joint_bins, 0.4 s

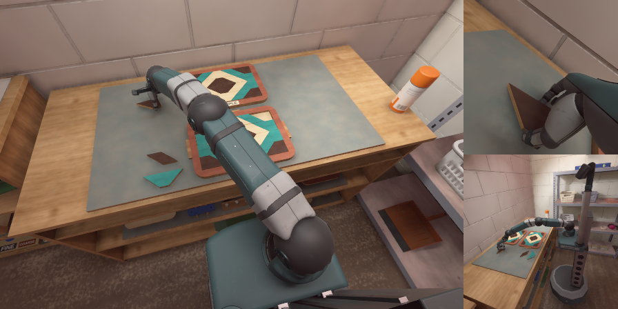R joints -24 71 42 30 18, 778 342 28, -4 19 -98, 99 16 -1, 33, tips 15 15 124, 15 81 125, 7 45 63. Torso joints 620. Base. Head -13 57. Camera 8 158 712, 53 -12 -84, -22 -98 0

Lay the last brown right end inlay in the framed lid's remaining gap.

129 112 155 111 160 47 128 128 128 128 128 128 128 128 128 128 128 128 128 128 128
